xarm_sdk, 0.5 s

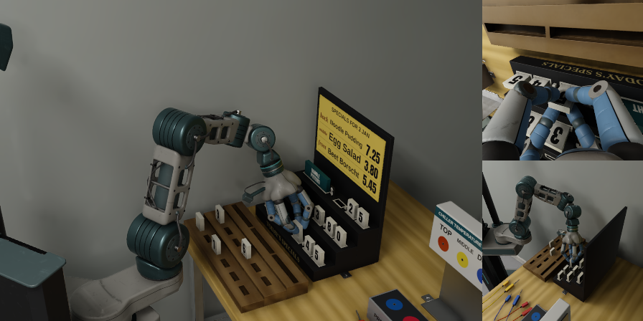R 543 -274 80, -1 -45 -89, 98 18 -10, 19, tips 0 -19 157, 19 0 156, 0 19 157, -19 0 156. Base. Camera -805 -851 1101, 76 42 -49, 49 -87 0
arm.set_servo_cartesian([543.3, -274.3, 79.8, -173.5, 26.1, 103.0])
arm.set_gripper_position(102)
arm.move_thumb(0.0, -19.0, 156.7)
arm.move_index(18.9, 0.0, 156.4)
arm.move_middle(0.0, 19.2, 156.6)
arm.move_ring(-18.6, 0.0, 156.5)
base.move(0.0, 0.0, 0.0)

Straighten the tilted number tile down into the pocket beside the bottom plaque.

arm.set_servo_cartesian([544.5, -275.3, 66.7, -174.0, 26.4, 103.3])
arm.set_gripper_position(23)
arm.move_thumb(0.0, -12.0, 153.8)
arm.move_index(8.4, -2.0, 150.9)
arm.move_middle(0.0, 10.2, 152.4)
arm.move_ring(-8.6, -2.0, 151.5)
